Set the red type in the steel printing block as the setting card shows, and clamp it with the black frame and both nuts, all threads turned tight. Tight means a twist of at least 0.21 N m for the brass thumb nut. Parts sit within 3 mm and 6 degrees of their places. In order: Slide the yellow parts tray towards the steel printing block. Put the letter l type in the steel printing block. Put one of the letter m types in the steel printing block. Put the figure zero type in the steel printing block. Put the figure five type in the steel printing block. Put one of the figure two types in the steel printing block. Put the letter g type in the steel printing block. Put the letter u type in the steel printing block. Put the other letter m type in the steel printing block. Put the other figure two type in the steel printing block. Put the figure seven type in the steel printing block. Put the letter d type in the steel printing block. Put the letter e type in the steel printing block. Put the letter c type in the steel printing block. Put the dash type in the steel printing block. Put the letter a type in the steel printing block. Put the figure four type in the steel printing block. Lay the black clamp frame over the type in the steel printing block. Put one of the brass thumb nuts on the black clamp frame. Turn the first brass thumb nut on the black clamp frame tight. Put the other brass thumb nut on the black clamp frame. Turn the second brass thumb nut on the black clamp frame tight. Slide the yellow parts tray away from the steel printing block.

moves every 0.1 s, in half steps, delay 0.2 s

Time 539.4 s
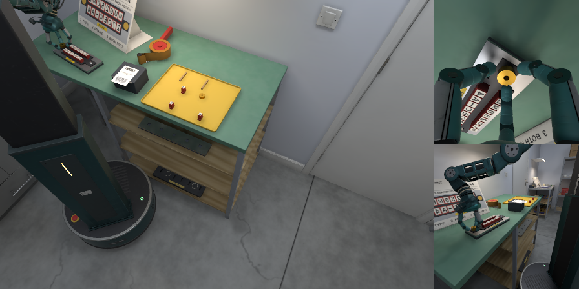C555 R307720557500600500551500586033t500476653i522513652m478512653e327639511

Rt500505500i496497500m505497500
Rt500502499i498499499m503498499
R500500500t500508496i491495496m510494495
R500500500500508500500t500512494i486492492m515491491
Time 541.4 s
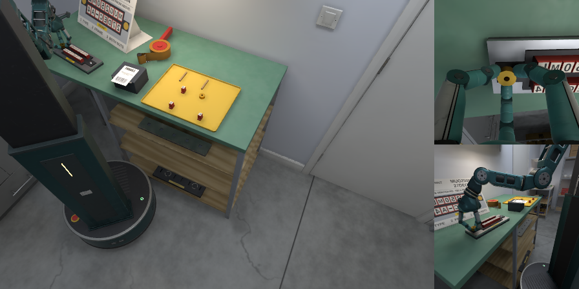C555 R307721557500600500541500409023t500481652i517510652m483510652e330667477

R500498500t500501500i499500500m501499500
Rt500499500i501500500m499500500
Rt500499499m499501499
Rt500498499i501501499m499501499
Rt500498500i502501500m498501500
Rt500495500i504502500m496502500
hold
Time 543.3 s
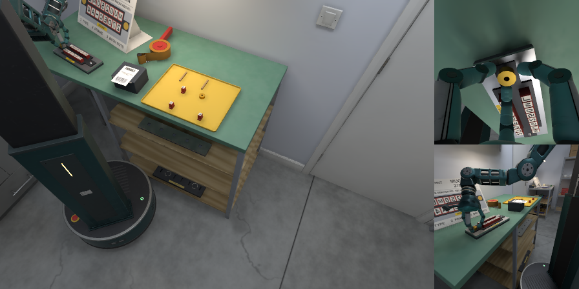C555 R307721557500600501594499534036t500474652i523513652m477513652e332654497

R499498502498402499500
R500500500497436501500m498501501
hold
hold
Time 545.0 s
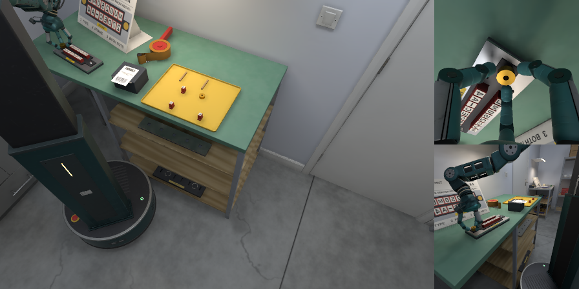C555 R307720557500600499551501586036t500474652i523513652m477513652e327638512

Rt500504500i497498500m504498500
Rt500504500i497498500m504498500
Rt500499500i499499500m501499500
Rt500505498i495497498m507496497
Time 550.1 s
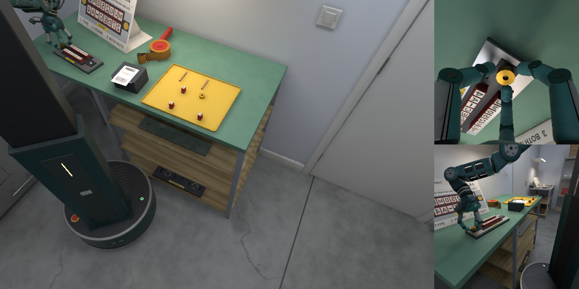C555 R307721557500600500551500586034t500475652i522512652m478513652e327639512

Rt500499500i497498500m504498500
Rt500499500i497498501
Rt500506498i496497498m505497498
Rt500512496i489494494m512493494
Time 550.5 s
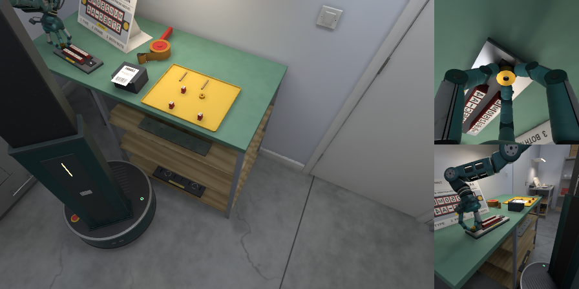C555 R307721557500600500551500586027t500477653i518510652m481511653e327638512

Rt500517492i483490489m518490489
Rt500513494i488493493m514492492
R500500500500510500500t500510496i490495495m512493494
R500500500500544500500
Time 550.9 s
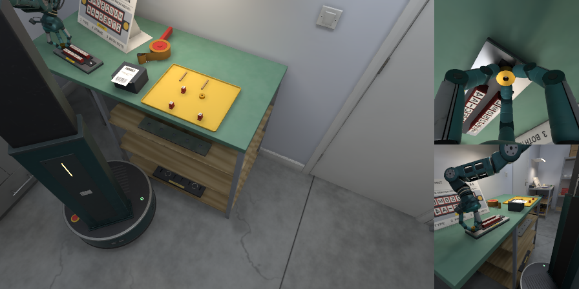C555 R307721557500600500551500586023t500480652i516509651m483510652e327638512

R500500500500576500500
R500500500500594500500t500511495i490494495m513493493
R500500500500606500500t500513494i488493493m515492492
R500500500502612501500t500511495i490495495m513493493
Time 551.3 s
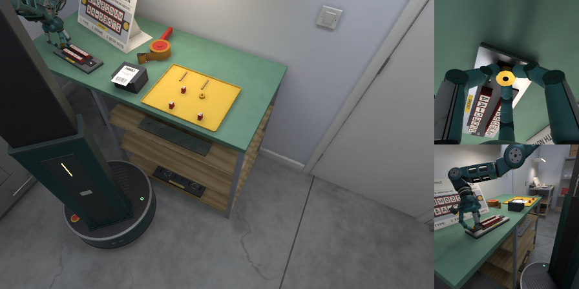C555 R307721557500600500581500559023t500479652i516509651m483510652e331650502

R500500504503614499500t500515493i486493493m513493493
R500500504502616501500t500516492i483491491m514492492
R501500503502616501500i483491491m516491491
R500500500501612498500t500513494m517491491
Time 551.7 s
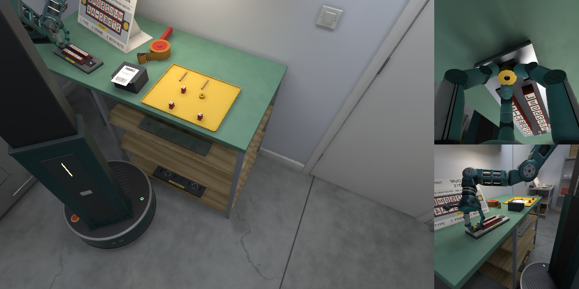C555 R307721557501600499598499479022t500481652i517510651m483510651e333662486

R500500500501608498500i484491491m517491491
R499500502502584501500
R499498502504542502500
hold
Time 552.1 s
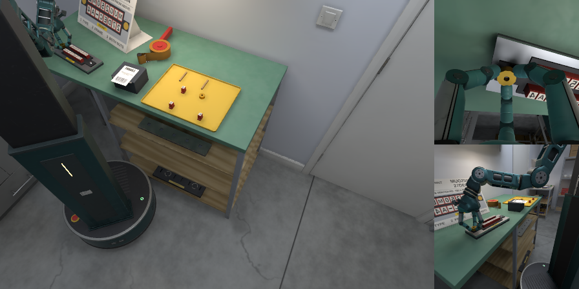C555 R307721557500600499551499414022t500481651i517510651m483510651e331666478

Ri483492491m517491491
Ri483492491m518492491
Rt500507497i491495496m510495496
R499498502498500499500t500501500i499500500m501499500
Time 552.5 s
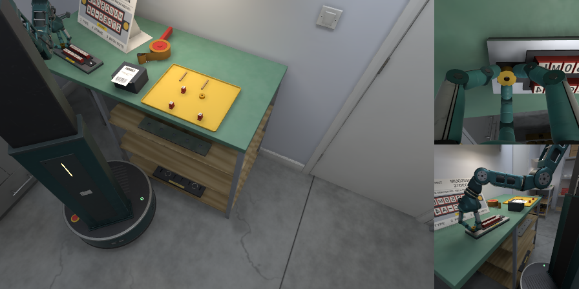C555 R307721557500600501541501409022t500481651i517510651m483510651e330667477

Rt500499500i501500500m499500500
Rt500499500i501501500m499501500
Rt500498499i501501499m499501499
Rt500497499i502501499m499501499
Rt500497500m498501499
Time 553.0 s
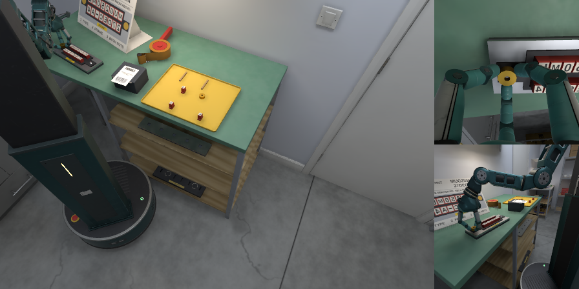C555 R307721557500600500541500409027t500480652i519511652m481511652e330667477

hold
R501500498500480500500t500498501i501501501m499501501
R501500498500438500500t500498501i502501501m499501501
R501500498500406500500t500498501i502501501m499501501
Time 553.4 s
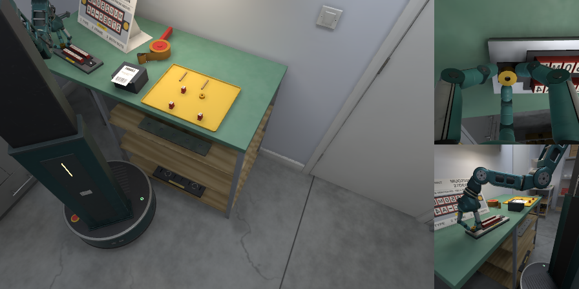C555 R307721557500600500543500410031t500476651i520512651m479512651e331666477

R501500503500392500500t500498500
R501500503500386500500
R501498503499386502500t500499500m499500500
R505500504500386500500
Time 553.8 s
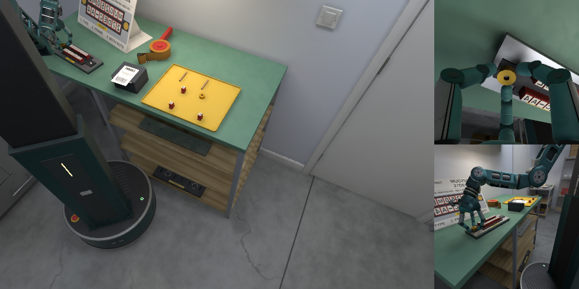C555 R306721557500600500595500470037t500474652i522513652m475514653e333662486

R501500503497384501500
R502502501497388501500
R500500500500400500500
R500498500500410500500
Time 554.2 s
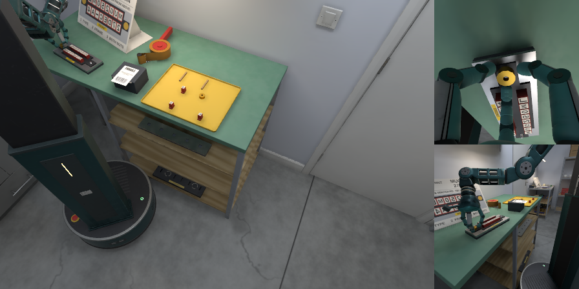C555 R307721557500600500590500544036t500473652i522513652m477513652e331650502

R500500500498434499500
R500500500498470499500m498501501
R501500498500492500500
hold
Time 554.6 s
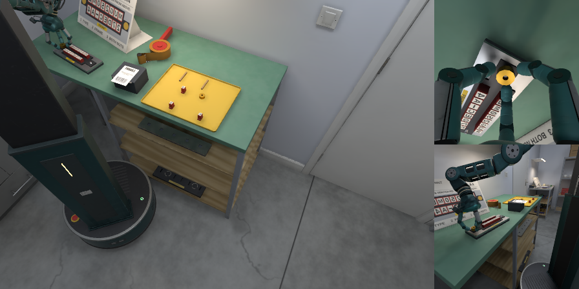C555 R307721557500600500552500585036t500473652i522513652m477513652e327638512

hold
hold
Ri501501500
Rt500502500i498499500m503498500
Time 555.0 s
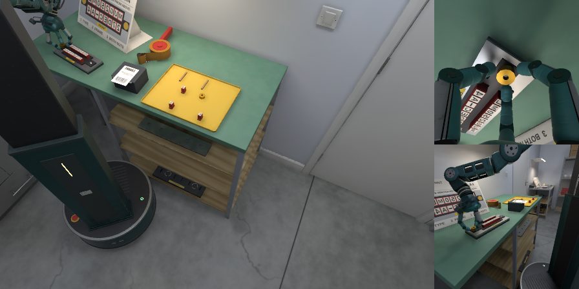C555 R307720557500600500551500586037t500473652i522513652m476514653e327639512

Rt500505500i496498500m505497500
R500502500
Rt500505500i496498500m505497500
Rt500501500i499499500m502499500
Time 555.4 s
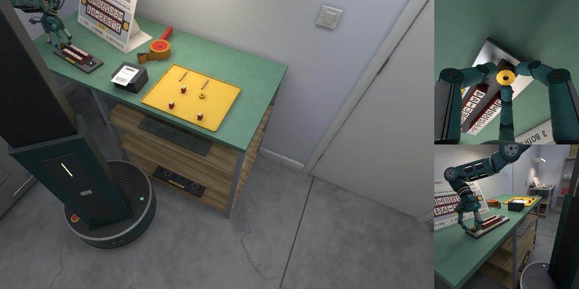C555 R307721557500600500551500586030t500477652i520512652m480512653e327638512

Rt500504498i495497498m505497497
Rt500510495i489493494m512493493
Rt500512494i485492492m516491491
R499500502500506500500t500509496i490494494m512493494
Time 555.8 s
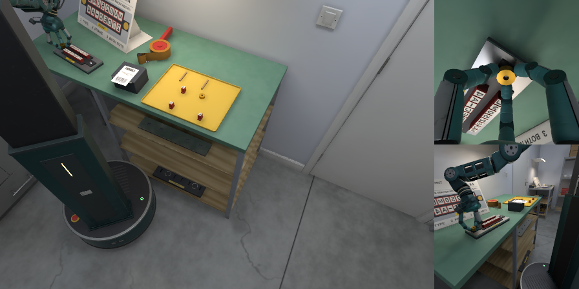C555 R307721557500600500551500586025t500479652i517510652m482510652e327638512

R499498502500538500500i490494495
R500498500500570500500t500509496m512493494
R500500500500590500500t500512495i487493493m515491492
R499500502502604501500
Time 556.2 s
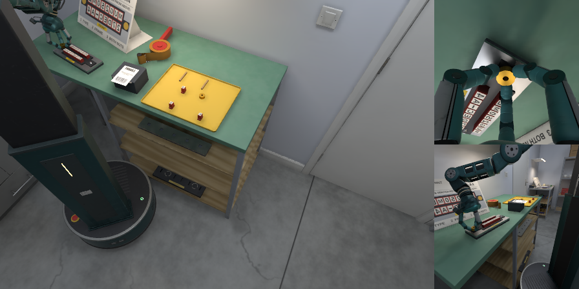C555 R307721557500600500567500574023t500480651i516509651m483510651e329646506

R500500500502612501500t500513494i486492492m516490491
R500500500502614501500i485491492m517490490
R499500502500614500500
R500500500500614500500
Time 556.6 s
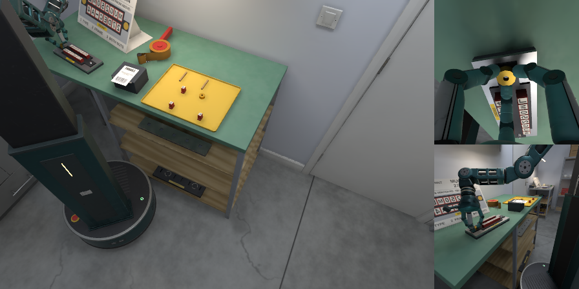C555 R307721557500600500600500494022t500480651i516509651m483510651e333659491

R500500500503612499500
R499500502503610499500
R499498502502592501500
R499498502502552501500
